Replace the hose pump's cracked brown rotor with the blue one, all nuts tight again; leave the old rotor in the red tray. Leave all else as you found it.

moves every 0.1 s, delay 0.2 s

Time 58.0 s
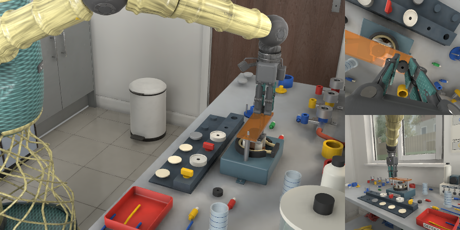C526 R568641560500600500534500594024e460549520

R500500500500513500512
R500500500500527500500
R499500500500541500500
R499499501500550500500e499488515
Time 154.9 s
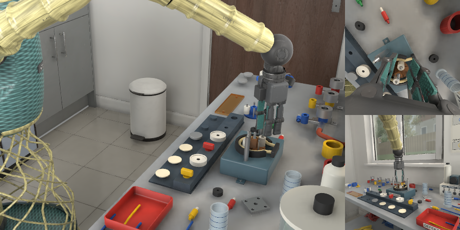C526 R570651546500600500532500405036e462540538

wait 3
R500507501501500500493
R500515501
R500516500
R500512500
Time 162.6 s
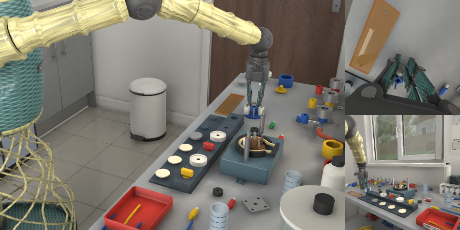C526 R576672635500600500598500482020e477569584

hold
hold
R500501500500500500510
hold
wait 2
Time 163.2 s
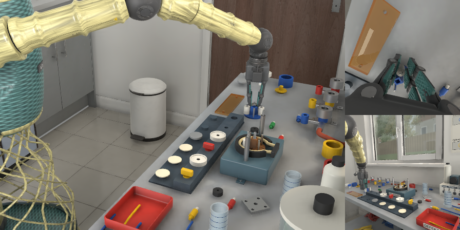C526 R576672635500600500598500482030e477569584

R500498500
R500495500
R500491500
R499486500
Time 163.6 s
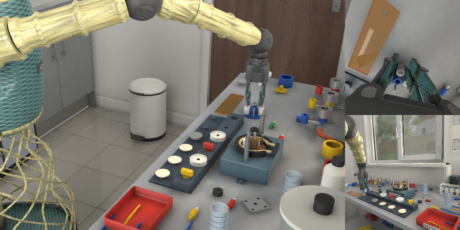C526 R577672635500600500598500482030e477568584

R499478500500503500500
R500467500500507500500
R499457498500511500500
R497450493500512500500
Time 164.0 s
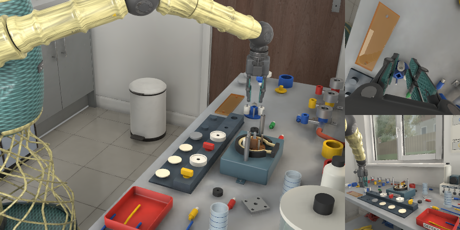C526 R576664635500600500598500479030e476565584

R495453483501512501500
R491465469501512501500e489470475
R488479457500513500500e489470468
R486490450500512500500
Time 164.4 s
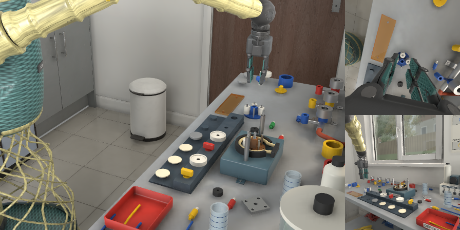C526 R574644628500600500592500460030e470549578

R485495447500512501506
R485497446500512501500
R486498446500512500500
R485497446500512500500
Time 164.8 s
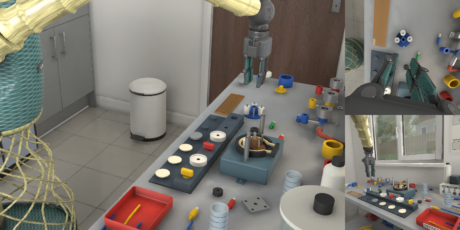C526 R568641605500600500583500444036e464538563

R485497447500512501500
R485497447499512501500
R485498446499512501500
R485496447500512500500
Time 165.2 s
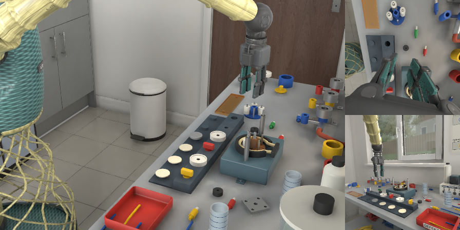C526 R563640585500600501573500431036e459532553

R485497447500512500500e484490470
R485497446499512501500e485491471
R486500448499512501500
R487506451500513500500
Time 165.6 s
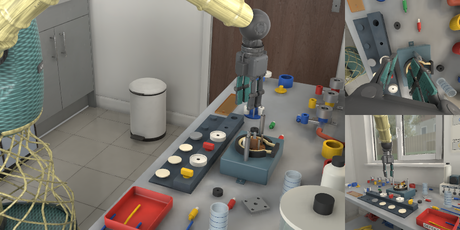C526 R555639558500600500557500418036e450525537

R489516460500513500500
R493525473499512500500
R496528486499511500500
R499521496500508500500
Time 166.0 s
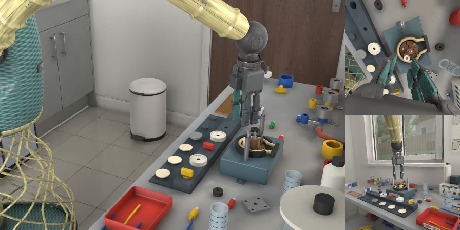C526 R551645541500600500540500409036e448525530

R499512500500505500500
hold
R500501501
hold
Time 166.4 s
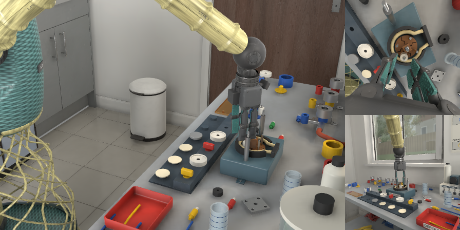C526 R550651540500600501532500405036e450527530

hold
hold
hold
hold
R500499501
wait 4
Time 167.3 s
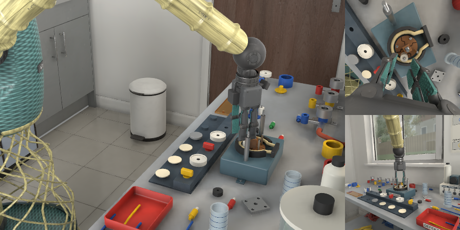C526 R550651540500600500533500405036e450527531

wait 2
R499507500500501500493
R499515500
R499516500499500501500
R499512500
R499507500500500500500
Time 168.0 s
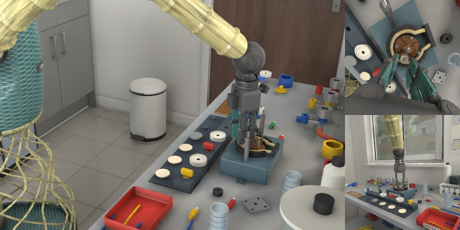C526 R550656540500600500532500405029e452529531

R500503500
R500501500
hold
R500499500500500500485
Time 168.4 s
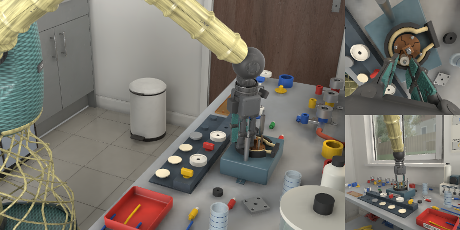C526 R550658540500600500532500405029e453530531

R500499500
hold
hold
hold
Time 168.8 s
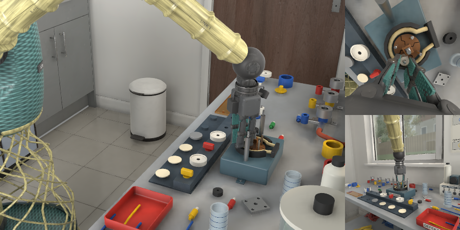C526 R550658540500600500532500405020e453530531

hold
R500492501
R500484501
R499476501
R499473502500499500500
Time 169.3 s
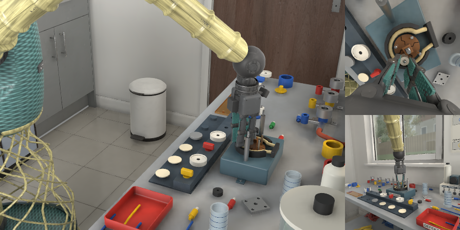C526 R550656540500600500532500405020e452530531

R502471508500493500500
R506473518500487500500e495494500
R511482534500484500500e503500509
R514491547500484500500e511505519
